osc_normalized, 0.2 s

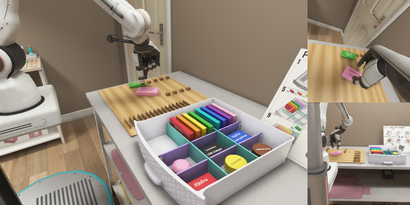R 574 -25 93, 1 2 -100, 61 79 2, 27, tips 21 33 177, 21 100 178, 9 62 105, -14 57 94, -31 56 85. Base. Camera 214 -832 406, 40 80 -45, 88 -47 -5

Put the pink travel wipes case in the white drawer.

[-0.001, 0.002, -0.042, 0.000, 0.000, 0.000, 0.61, 0.000, 0.000, 0.000, 0.000, 0.000, 0.000, 0.000, 0.000, 0.000, 0.000, 0.000, 0.000, 0.000, 0.000, 0.000, 0.000, 0.000, 0.000]
